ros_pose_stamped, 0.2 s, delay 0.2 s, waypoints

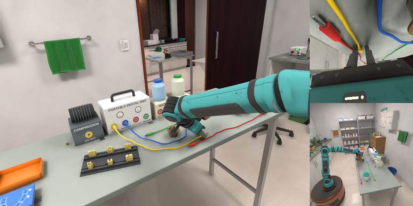R 685 173 17, 18 -62 -77, 96 27 0, 22. Camera 37 513 496, 90 -19 -39, -24 -97 -8
pose: {position: {x: 0.6848, y: 0.1727, z: 0.0173}, orientation: {x: 0.566, y: 0.750, z: -0.206, w: 0.273}}
gripper: {position: 0.0220}

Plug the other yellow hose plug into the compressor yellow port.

pose: {position: {x: 0.6852, y: 0.1725, z: 0.0175}, orientation: {x: 0.562, y: 0.754, z: -0.204, w: 0.274}}
gripper: {position: 0.0000}
